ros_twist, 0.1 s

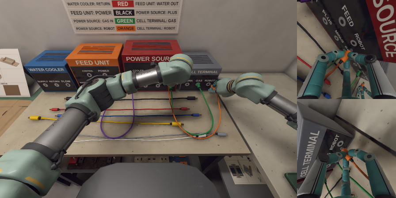R 637 -369 86, 75 0 -66, -66 0 -75, 10, tips 0 -10 144, 14 6 146, -13 6 146. L 635 -101 151, 73 0 -68, 68 1 73, 12, tips 0 12 145, 14 -7 146, -14 -7 146. Base. Head 0 45. Camera 108 -3 528, 71 0 -71, 0 -100 0

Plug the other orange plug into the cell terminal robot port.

right_twist: {linear: {x: 0.016, y: 0.009, z: -0.027}, angular: {x: 0.00, y: 0.00, z: 0.00}}
right_gripper: {position: 0.000}
right_thumb: {thumb_x: 0.000, thumb_y: 0.000, thumb_z: 0.000}
right_index: {index_x: 0.000, index_y: 0.000, index_z: 0.000}
right_middle: {middle_x: 0.000, middle_y: 0.000, middle_z: 0.000}
left_twist: {linear: {x: 0.027, y: -0.001, z: -0.023}, angular: {x: 0.00, y: 0.00, z: 0.00}}
left_gripper: {position: 0.000}
left_thumb: {thumb_x: 0.000, thumb_y: 0.000, thumb_z: 0.000}
left_index: {index_x: 0.000, index_y: 0.000, index_z: 0.000}
left_middle: {middle_x: 0.000, middle_y: 0.000, middle_z: 0.000}
cmd_vel: {linear: {x: 0.000, y: 0.000}, angular: {z: 0.00}}
head: {pan: 0.00, tilt: 0.00}
